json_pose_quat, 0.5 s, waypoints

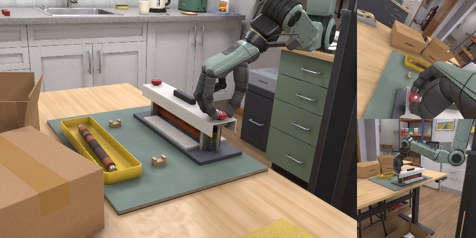R 452 281 126, 0 1 -100, 100 1 0, 20, tips 17 36 148, 30 74 149, 8 76 149, -14 52 67. Base. Camera 714 1079 421, -19 -91 -36, -98 18 5
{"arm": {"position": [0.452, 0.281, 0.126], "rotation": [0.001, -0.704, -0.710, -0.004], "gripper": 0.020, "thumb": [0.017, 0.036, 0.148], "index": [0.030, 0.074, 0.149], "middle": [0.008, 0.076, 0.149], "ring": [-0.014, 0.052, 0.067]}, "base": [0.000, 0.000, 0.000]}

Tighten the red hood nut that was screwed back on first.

{"arm": {"position": [0.452, 0.280, 0.127], "rotation": [0.000, -0.777, -0.630, -0.001], "gripper": 0.005, "thumb": [0.024, 0.052, 0.144], "index": [0.029, 0.068, 0.147], "middle": [0.007, 0.068, 0.146]}}
